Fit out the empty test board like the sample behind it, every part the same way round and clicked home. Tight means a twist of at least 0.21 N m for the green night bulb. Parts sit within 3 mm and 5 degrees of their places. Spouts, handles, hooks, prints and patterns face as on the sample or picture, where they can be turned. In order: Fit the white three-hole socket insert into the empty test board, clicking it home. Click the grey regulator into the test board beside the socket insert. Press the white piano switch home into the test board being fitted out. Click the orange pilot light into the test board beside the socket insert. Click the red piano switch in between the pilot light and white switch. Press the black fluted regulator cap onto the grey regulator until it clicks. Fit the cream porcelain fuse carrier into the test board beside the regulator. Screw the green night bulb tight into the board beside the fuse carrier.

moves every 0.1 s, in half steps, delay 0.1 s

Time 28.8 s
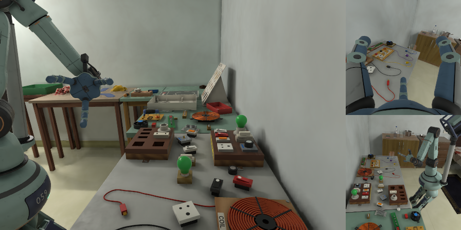C517 R437522383530506405411538474142t500418647i571541647m429541647e375451411

hold
B505499496
B517497486
B531494472
B544491461
B551490456
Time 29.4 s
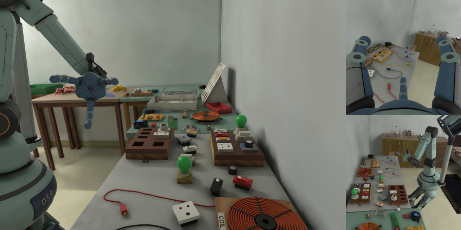C517 R447522376523506403410538481142t500418647i571541647m429541647e388450408

B553490454
B547491459
B536493469
B521496482
hold
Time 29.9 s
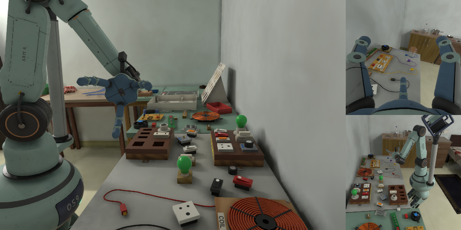C517 R467523361509507401408538494142t500418647i571541647m429541647e411451401

hold
hold
hold
hold
hold
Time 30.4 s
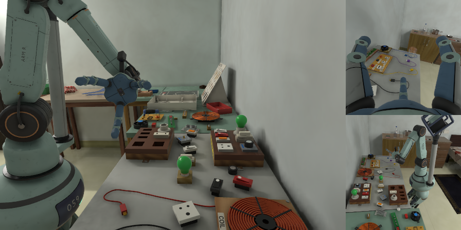C517 R465522361510506401408538493142t500418647i571541647m429541647e411451401

hold
R503502500505504493500t500503500i497498500m503498500
R510506499508508485500t500512500i490494500m510494500
R514508498513510478500i490494500m510494500
R517510498516514473500t500510499i491495499m509495499
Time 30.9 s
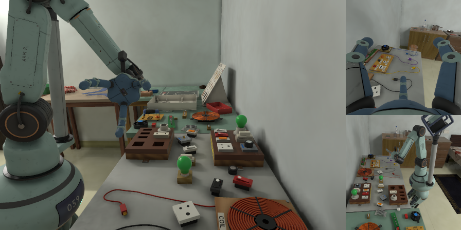C517 R467524361506511401412547500127t500428647i562536647m438536647e412451401

R519512497516516470500t500507499i491495499m509495499
R519512497516516470500t500505500i490495500m510495500
R518512500516516470500t500505500i489494500m511494500
R517512498515516471500t500506500i489494500m511494500
R517512498513516470500t500508500i490494500m510494500
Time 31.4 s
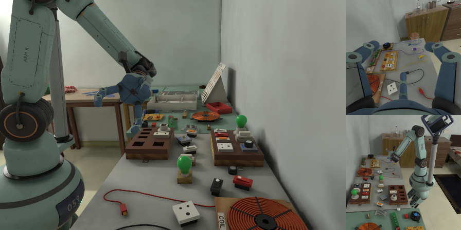C517 R471527360496526403430569521098t500438646i547528647m453527647e415452401

R517512498513516470500t500509500i496497500m504497500
R516510497513518470500t500509500i496498500m504498500
R516510497513518470500t500509500
R517512498513518470500t500500501i495497500m505497500
R517512498513520473500t500513499i480488496m520488496
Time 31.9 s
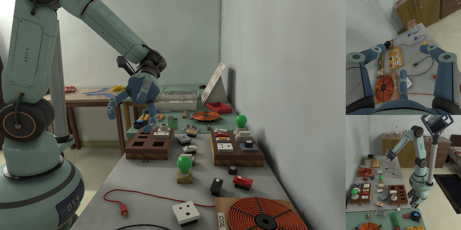C517 R476531360489541410461582542078t500449647i539523646m461523646e417452400

R514512498513520473500t500505499i495497499m505497499
R514512498512520471500t500502500i505503501m495503501
R513510497512520471500i511506502m489506502
R514512498510522472500
R514512498510522472500
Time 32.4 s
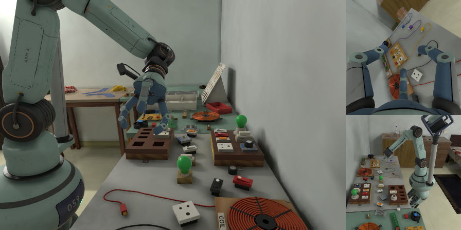C517 R480534359484553417491583555076t500453647i539523647m461523647e419453399

R514512498510522472500
R513512497510524472500
R513512497510524472500
R513512497510524472500
R511512498509524474500
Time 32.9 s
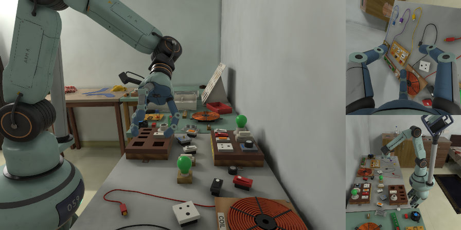C517 R483538359482565426525575561077t500453647i540523647m460523647e420454398

R513512497510526475500
R513512497510526475500
R513512497509526474500
R511512498507526475500
R510514499509528477500
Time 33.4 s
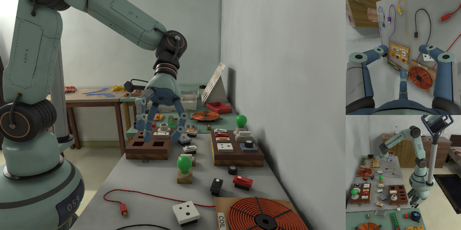C517 R486542358482575436556561556077t500453647i540523647m460523647e422454396

R511514498509528477500
R513512497509528477500
R511512498510528478500
R509514498509528479500
R509514498507526481500
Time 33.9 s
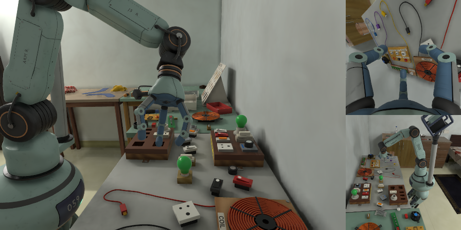C517 R490546358484584448581542542077t500453647i540523647m460523647e423455395

R506508498505518488500
hold
hold
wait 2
R504506499503512492500
R509512498507526483500
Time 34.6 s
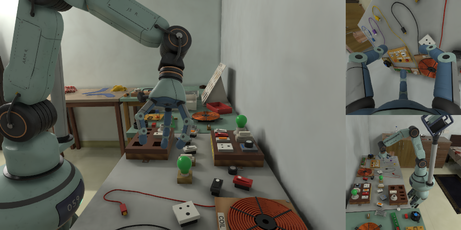C517 R490547358485586451587535535077t500453647i540523647m460523647e423455394

R510514496507530481500
R511516498507532481500
R509514498508532482500
R509514498508532482500
R509516498508532482500
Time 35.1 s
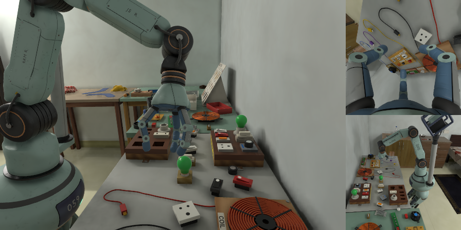C517 R493551358488591462598517509077t500453647i540523647m460523647e425456392

R509516498510532484500
R509516498508532485500
R510516496508534485500
R509516498508534485500
R509516498508532485500
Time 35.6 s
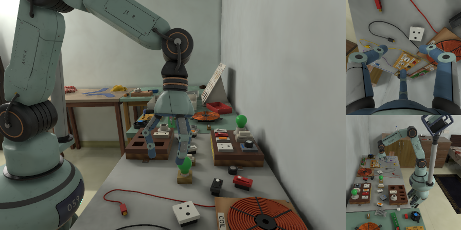C517 R496556357491596472598503478077t500453647i540523647m460523647e426457390

R506518498508534488500
R507518499508534488500
R507518499508534488500
R506518498509534489500
R506520498509534489500
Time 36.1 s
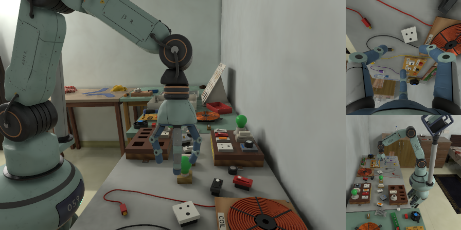C517 R498561357496598482585494448077t500453647i540523647m460523647e428458388

R509520498509534489500
R506522498508534491500
R506522498509534492500
R506524498509534492500
R506524498508536493500
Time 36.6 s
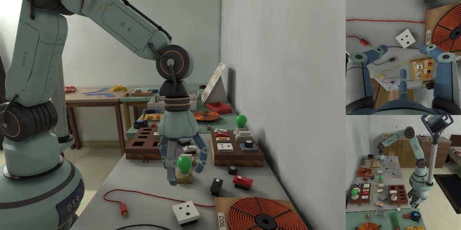C517 R500567357500600491563493422077t500453647i540523647m460523647e431459385

R504526499509536495500
R504528499509534495500
R504536499509530498500
R504540499507524499500
R503538500504514502500
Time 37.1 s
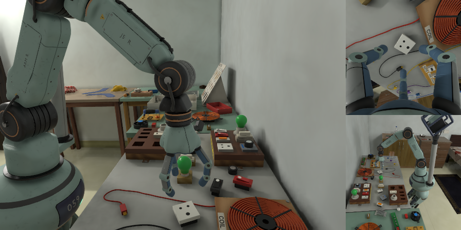C517 R501576357502600498535498406077t500453647i540523647m460523647e435463382

R502530499501504504500
R500516500
R500506500
hold
R500500500
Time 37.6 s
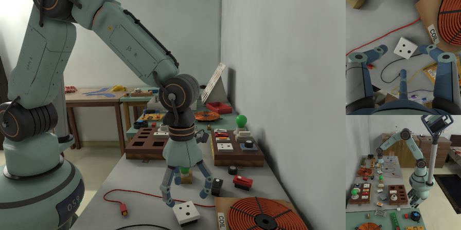C517 R502581357500600499532499405077t500453647i540523647m460523647e438465381

hold
hold
R502512499501500502500
R502524496
R502534496500498500500
R503538497
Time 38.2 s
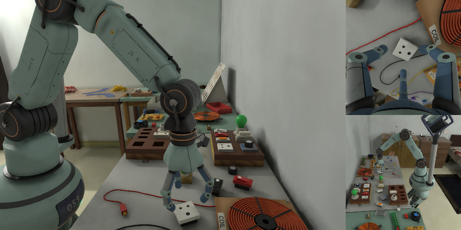C517 R502585356500600500532500405077t500453647i540523647m460523647e441467380

R502538499
R500534500
R500524500
R500512500
R500506500
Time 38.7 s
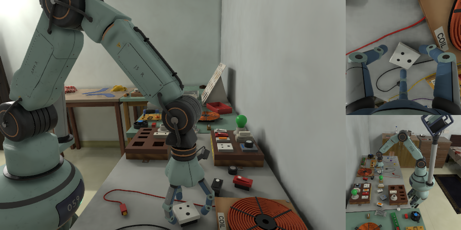C517 R502593356500600500532500405077t500453647i540523647m460523647e445470378

hold
hold
hold
Rt500512500i490494500m510494500
hold
Rt500513500i489494500m511494500
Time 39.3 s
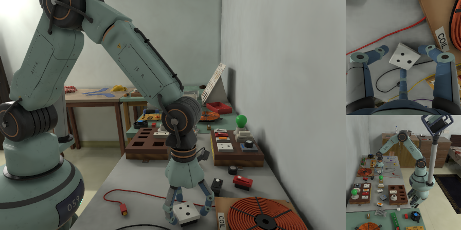C517 R502593356500600500532500405062t500462647i534519647m466519647e445471378

Rt500513500i499500500m501500500
Rt500502499i495498499m505498499
Rt500503497i489495496m511495496
Rt500505496i483490494m517490494
Rt500507497i484492495m516492495
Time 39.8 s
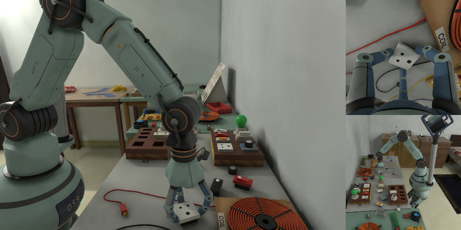C517 R502593356500600500532500405055t500468646i533517646m467517646e445471378

R500492500i485494496m515494496
R500480500i485495496m515495496
R497462505500496500500
R493440514500490500500
R484430533500484500500
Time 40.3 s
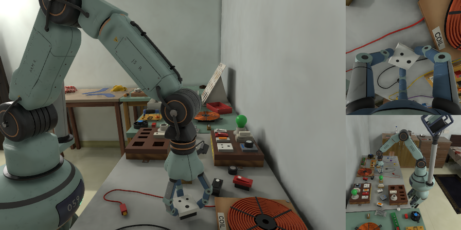C517 R502585357500600500536500407054t500468645i533517646m467517646e440466381

R472434556500478500500
R462448575501474502500
R456466586501472502500
R454482588501470502500
R454492590501466502500
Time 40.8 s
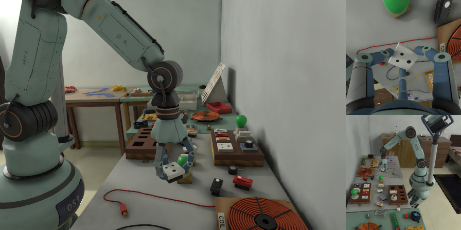C517 R491573377500600500558500418054t500468645i533517646m467517646e426456391

R452496592500464500500
R452498592500464500500
R452500592501464502500
R454500593503464500500i484496496m516496496
R452500594503464500500
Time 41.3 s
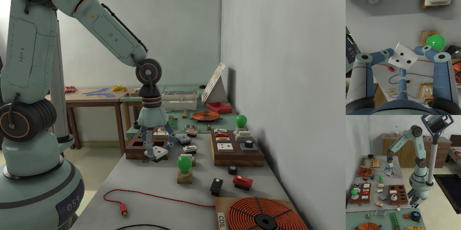C517 R479573403500600499582499443054t500468645i533517646m467517646e415452397

R451500593501464502500
R452500594501464502500
R454500593501468502500
R452504592501470502500
R452506594503472500500
